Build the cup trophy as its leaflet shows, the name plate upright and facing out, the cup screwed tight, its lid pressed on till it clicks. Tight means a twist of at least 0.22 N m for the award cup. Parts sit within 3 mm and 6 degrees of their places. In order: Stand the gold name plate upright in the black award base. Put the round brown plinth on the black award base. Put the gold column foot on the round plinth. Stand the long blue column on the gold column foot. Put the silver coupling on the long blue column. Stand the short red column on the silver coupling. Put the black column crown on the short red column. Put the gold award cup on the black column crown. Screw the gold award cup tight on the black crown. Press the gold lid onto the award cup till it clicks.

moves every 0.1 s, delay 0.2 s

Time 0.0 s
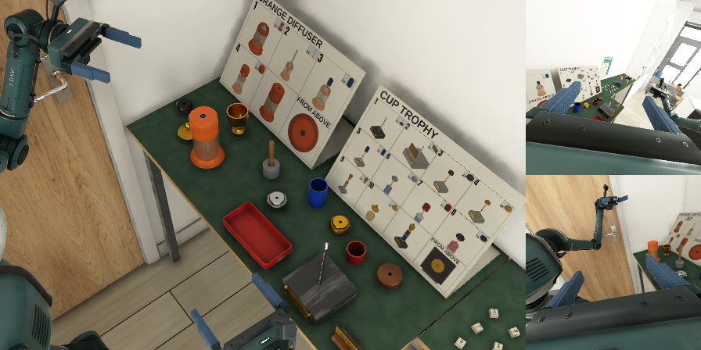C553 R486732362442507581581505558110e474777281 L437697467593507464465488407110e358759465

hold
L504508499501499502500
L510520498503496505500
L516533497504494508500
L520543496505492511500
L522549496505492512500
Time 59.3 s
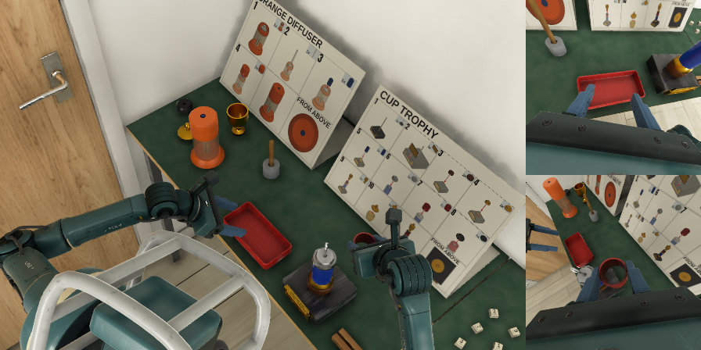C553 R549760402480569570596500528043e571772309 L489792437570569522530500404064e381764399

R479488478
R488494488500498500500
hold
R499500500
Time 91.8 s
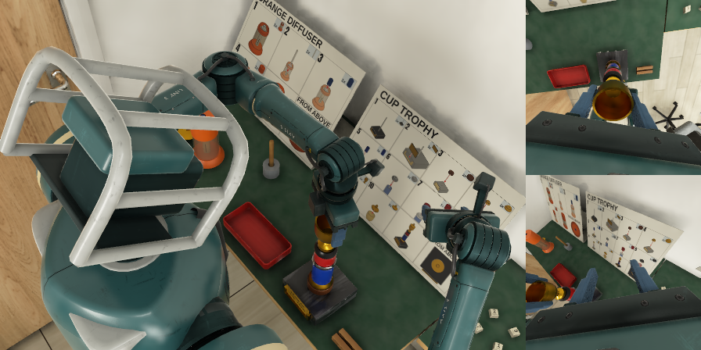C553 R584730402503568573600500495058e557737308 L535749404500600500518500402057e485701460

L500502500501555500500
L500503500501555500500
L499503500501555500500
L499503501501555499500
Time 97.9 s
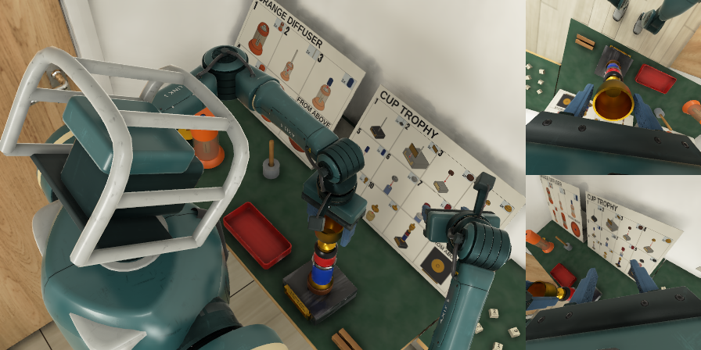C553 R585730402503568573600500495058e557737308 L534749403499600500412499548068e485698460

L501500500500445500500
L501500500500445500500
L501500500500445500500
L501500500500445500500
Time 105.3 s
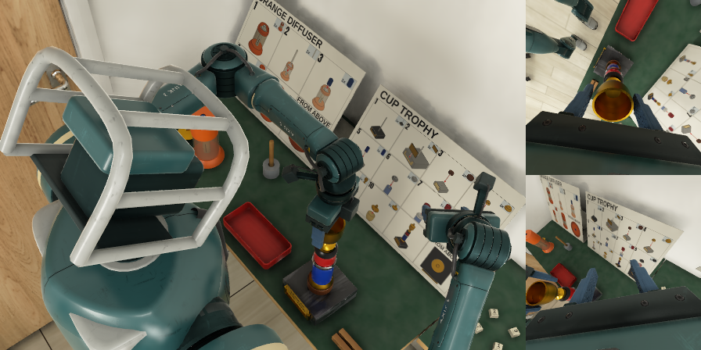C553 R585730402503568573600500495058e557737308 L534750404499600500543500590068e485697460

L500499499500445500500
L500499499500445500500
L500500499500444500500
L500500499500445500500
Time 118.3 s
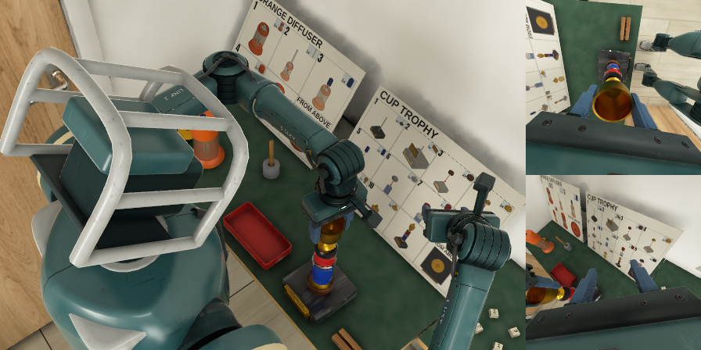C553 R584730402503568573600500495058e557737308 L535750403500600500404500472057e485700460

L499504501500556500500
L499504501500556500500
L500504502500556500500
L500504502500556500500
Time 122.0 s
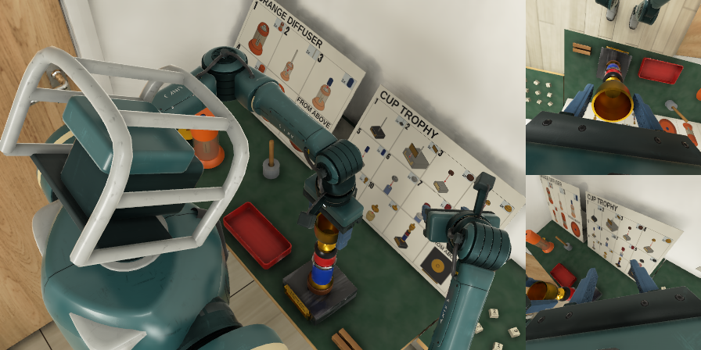C553 R585730402503568573600500495058e557737308 L534750403500600500424500565068e485699460

L501500500500445500500
L501500500500445501500
L501500500500444500500
L501500500500445500500
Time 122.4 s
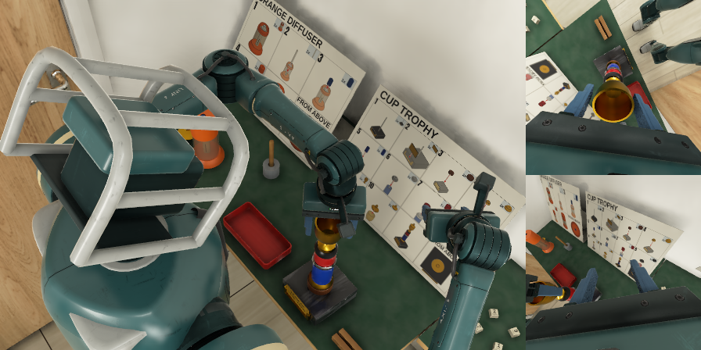C553 R585730402503568573600500495058e557737308 L535750403500600500401500489068e485700460

L500500501500445500500
L501500501500445500500
L501500501500445500500
L500500501500445500500
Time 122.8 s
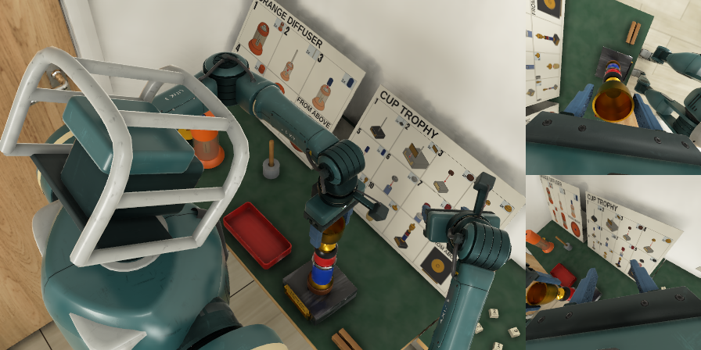C553 R585730402503568573600500495058e557737308 L535750403500600500441500419068e485702459

L500500501500445500500
L500500501500444500500
L500500501500445500500
L499500501500445500500
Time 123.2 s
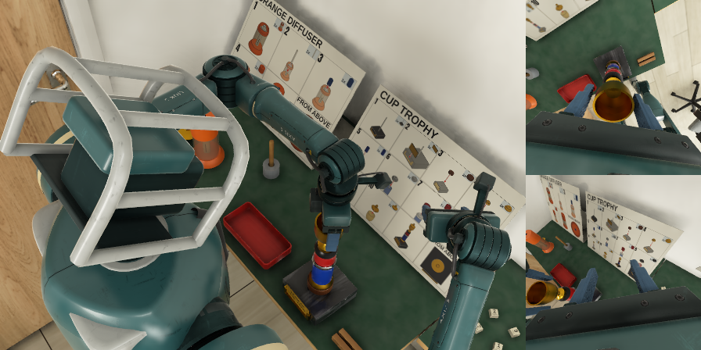C553 R585730402503568573600500495058e557737308 L535750404500600500508500400068e485703459

L499501501500445500500
L499501500500444501500
L500500500500445501500
L500499500500445500500
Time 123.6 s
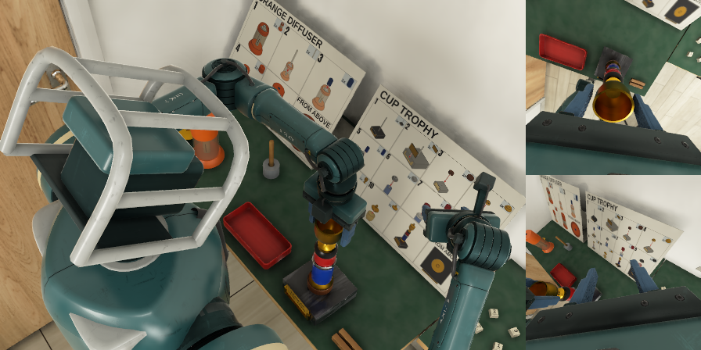C553 R585730402503568573600500495058e557737308 L535751404500600500585500447068e484706459

L499500500500445500500
L499500500500453500500
L499500500500474500500
hold
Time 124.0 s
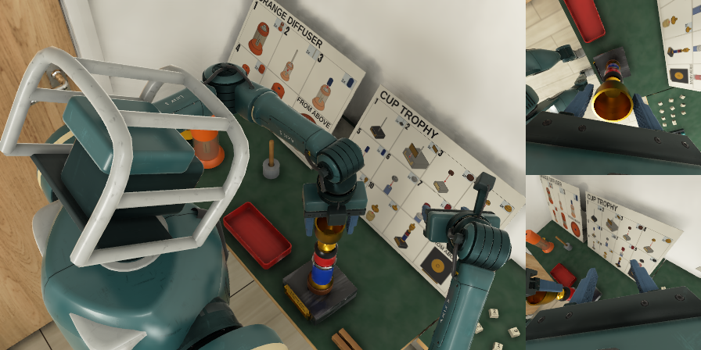C553 R585730402503568573600500495058e557737308 L534750404500600500597500525068e484708459

hold
L500500500500500501460
L500500500500500500460
L500500500500500500460
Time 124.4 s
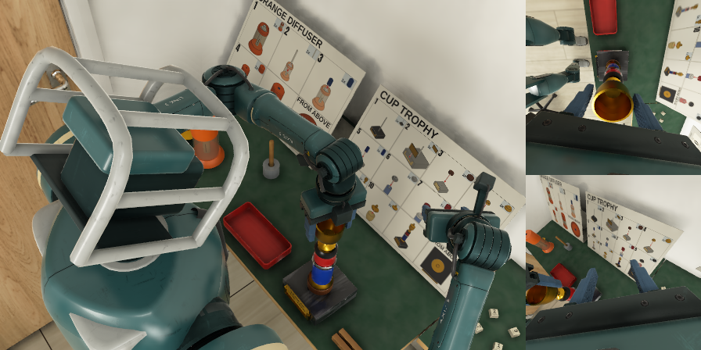C553 R585730402503568573600500495058e557737308 L534750404500600500593500538068e484708459

L501500500500500500490
L501500500500500500490
L501500500500500500490
L501501501500508500500
L501501501500529500500
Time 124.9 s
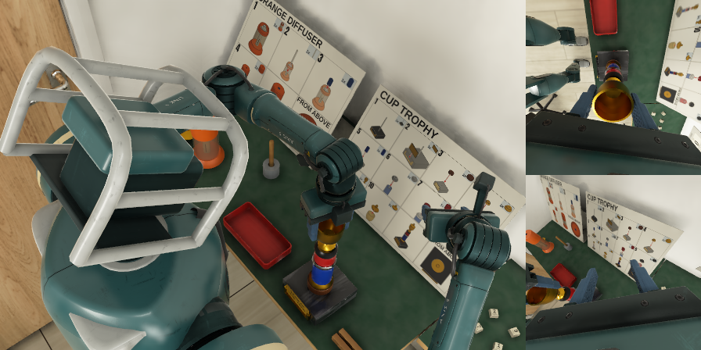C553 R584730402503568573600500495058e557737308 L534750404500600500593500538058e484708459

L502502500500548500500
L502503500500555500500
L502503500500555500500
L501503500500555500500
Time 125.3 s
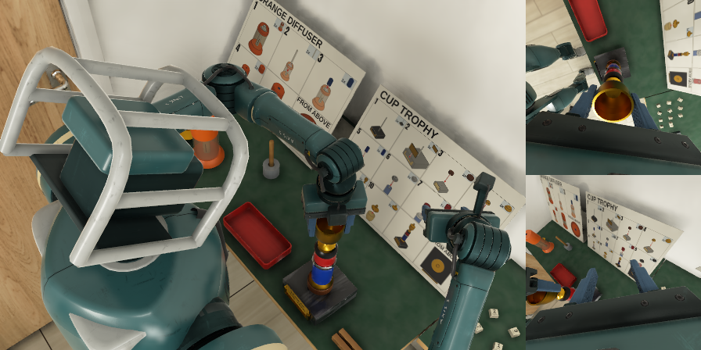C553 R584729402503568573600500495058e557737308 L534750404500600500599500489058e484707459

L501503499500555500500
L501503499500555500500
L501503499500556500500
L501504499500555500500
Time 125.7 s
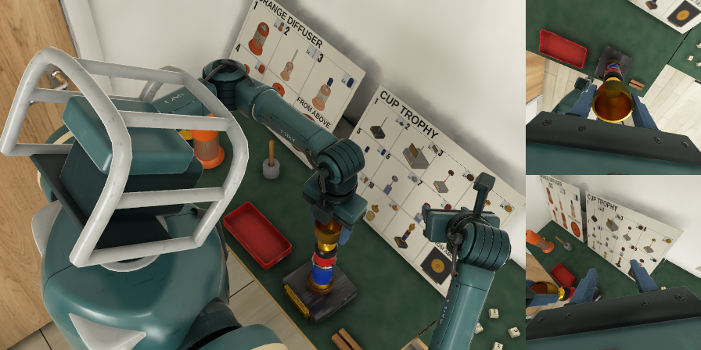C553 R584730402503568573600500495058e557737308 L535750404499600500569500427058e485705459

L500504499500555500500
L500504499499556500500
L500504499499556500500
L500504499499556500500
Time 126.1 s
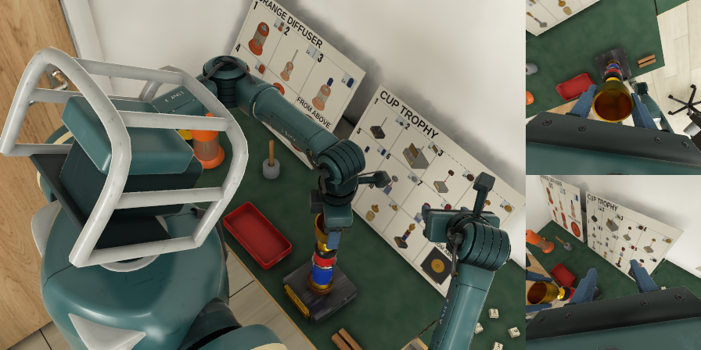C553 R584730402503568573600500495058e557737308 L535750404499600500483500401058e485702459

L499504500499555500500
L499504500499555500500
L499504500499556500500
L499504500499556500500
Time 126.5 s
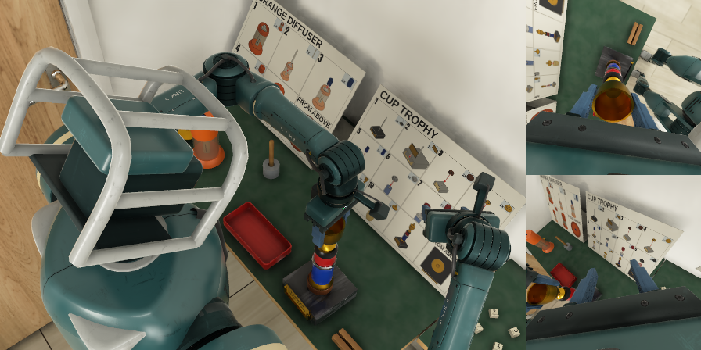C553 R584730402503568573600500495058e557737308 L535751403500600500416500445058e485701459

L499504501499556500500
L499504501499555500500
L499504501499556500500
L499504501500556500500
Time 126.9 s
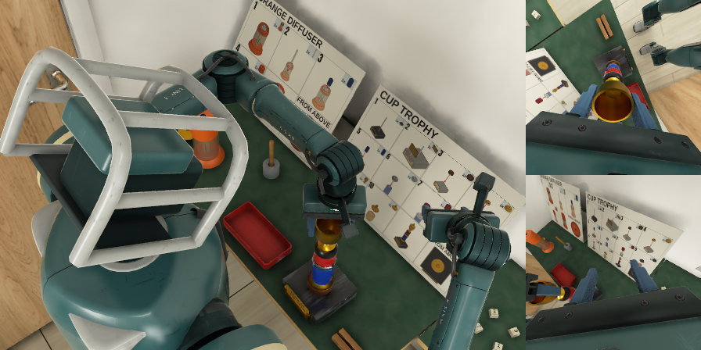C553 R584729402503568573600500495058e557737308 L534751403500600500403500525058e485699460

L500504502500556500500
L501500500500495500500
L501500500500473500500
L501500500500485500490
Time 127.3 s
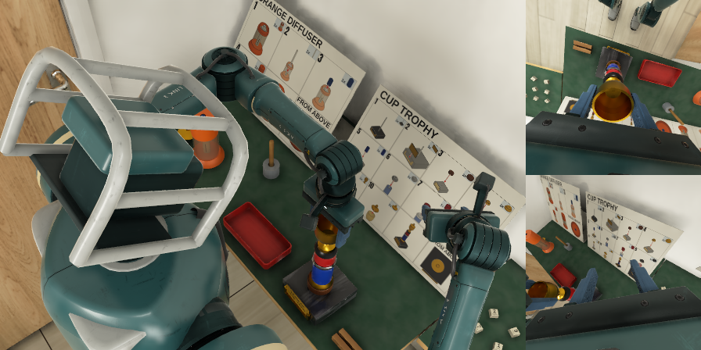C553 R584729402503568573600500495058e557737308 L534751403500600500444500583057e485699460

L500500501500498500490
L500500501500498500490
hold
L500501501500500500500
L500502501500503500500
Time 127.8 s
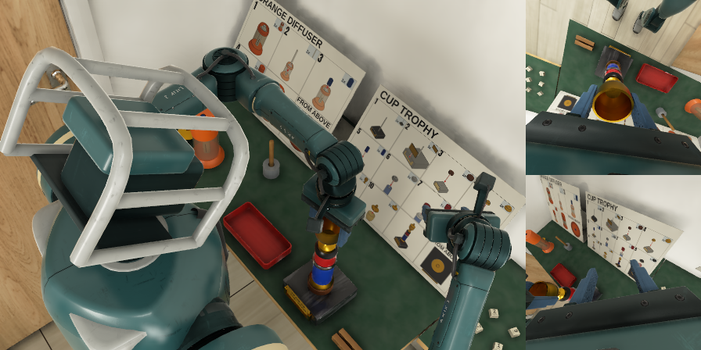C553 R585729402503568573600500495058e557737308 L534751403500600500426500567056e485699460

L500502501500505500500
L500503501500507500500
L500503501500507500500
hold
hold
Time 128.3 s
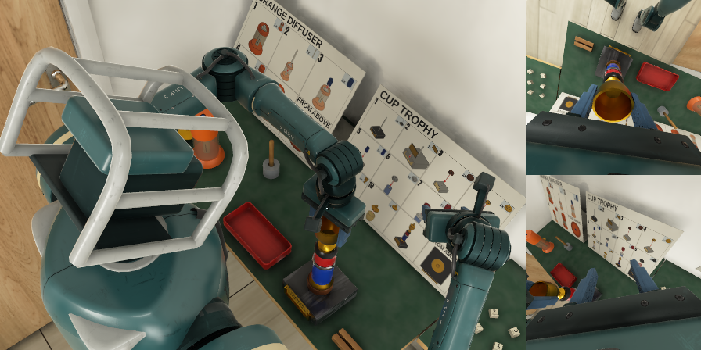C553 R584729402503568573600500495058e557737308 L534751403500600500429500570056e485699460

L500502501500503500515
L500501501
L500500500
hold
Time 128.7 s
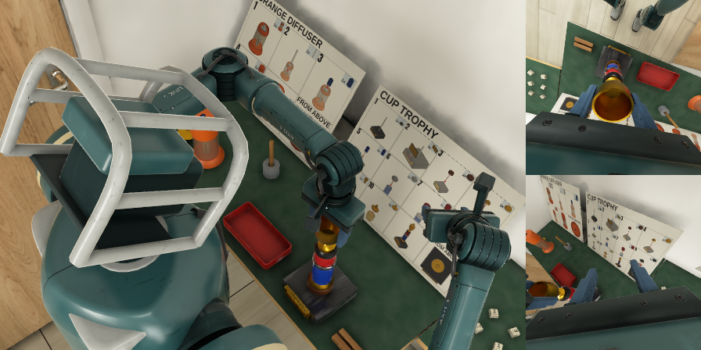C553 R585730402503568573600500495058e557737308 L534751404500600500430499571067e485699460

hold
hold
hold
hold
L500500500500478500500
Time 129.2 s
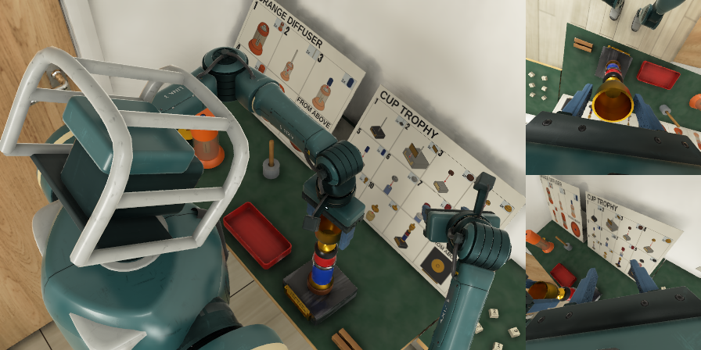C553 R585730402503568573600500495058e557737308 L534751403500600500431500572071e485699460

L500500500500456500500
L500500500500447500500
L500500500500446500500
L500500500500448500500
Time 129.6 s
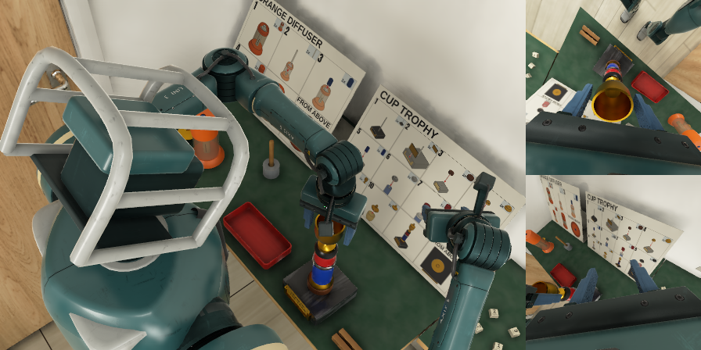C553 R585730402503568573600500495058e557737308 L534751403500600500404499529071e485699460

L500498500500454499500
L500490500500464499500
L500480500500475500500
L499474501500480500500
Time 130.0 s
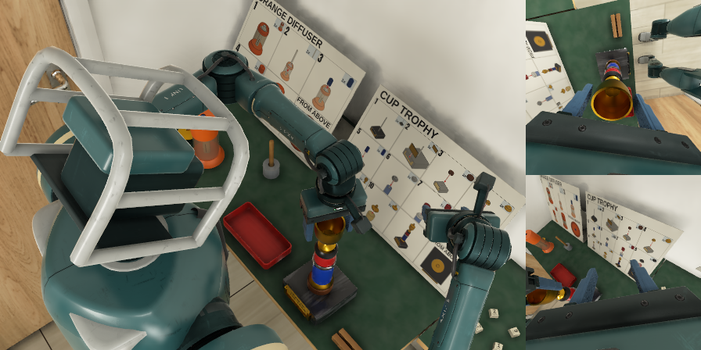C553 R585730402503568573600500495058e557737308 L534749403500600500407500462071e485700460

L499474502500481500500
L496479505500481500500
L492485510500481500500
L486492518500480500500
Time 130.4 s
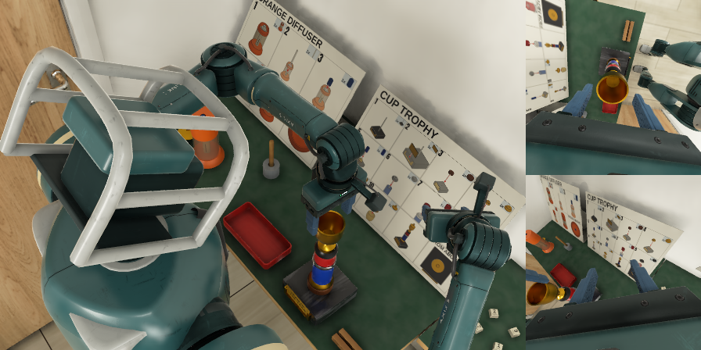C553 R585730402503568573600500495058e557737308 L533738404500600500422500437071e485695461

L481498524499481500465
L478505529496485496500
L477511531494488491500
L478517531493490488500
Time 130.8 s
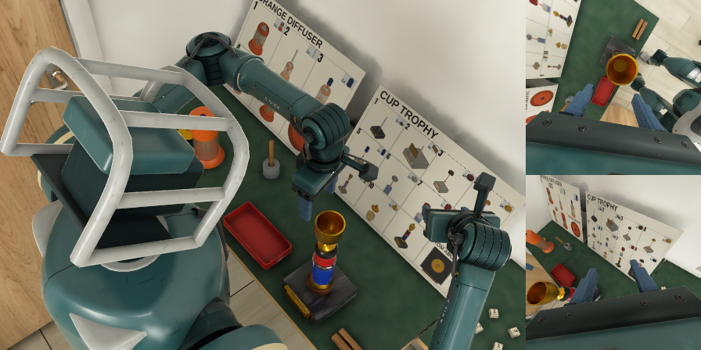C553 R585730402503568573600500495058e557737308 L526737414503600498442500418060e473695469

L479523529492490487500
L481528527493490487500
L483530525494490487500
L486531523494490487500
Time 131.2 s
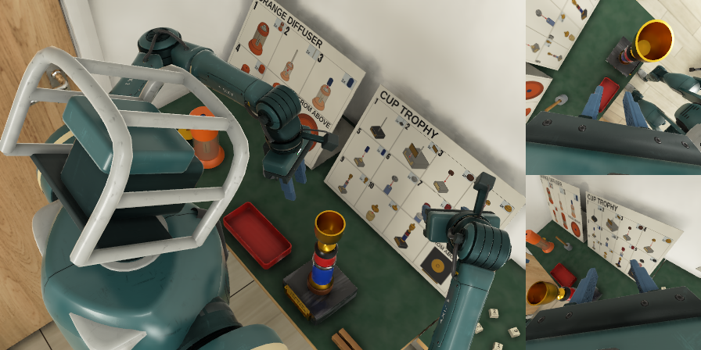C553 R585730402503568573600500495058e557737308 L517746427523597489456500410036e446703479

L487530521494491487500
L489527518495491487500
L491522515496491488500
L494516511498493491500
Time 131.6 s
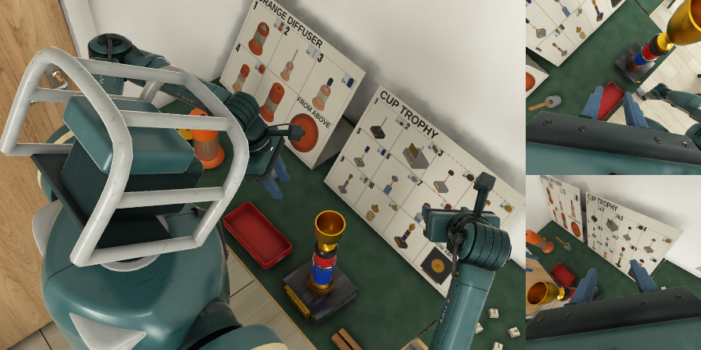C553 R584730402503568573600500495058e557737308 L511759436543589486469499405036e421706478

L497510508499495493500
L499505503499498496500
L499502501
hold
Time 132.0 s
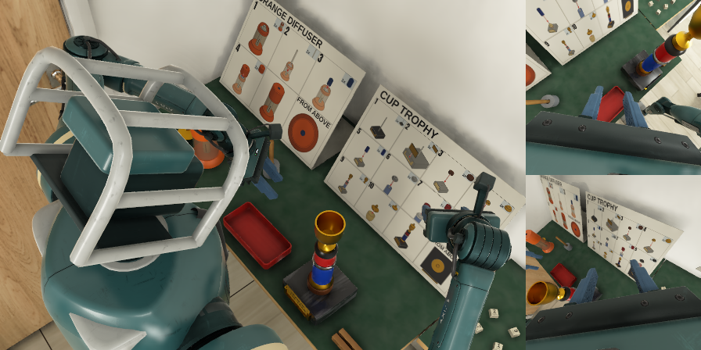C553 R585730402503568573600500495058e557737308 L510764439553584487476500403036e413705477

hold
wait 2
Le497508498
Le496515496
Le496516495
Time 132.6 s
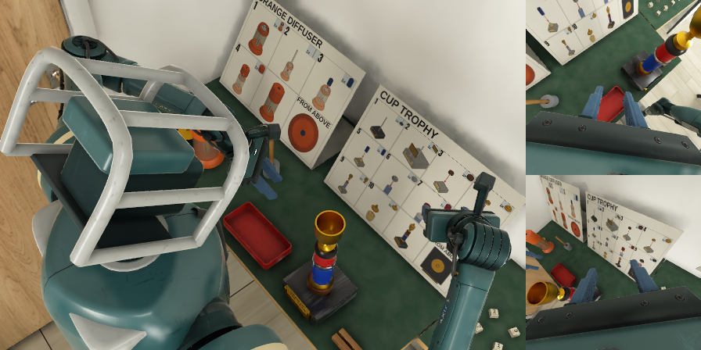C553 R585730402503568573600500495058e557737308 L509764439553584487476500403036e412705477

Le497515495
Le497516494
Le496517494
Le497518493
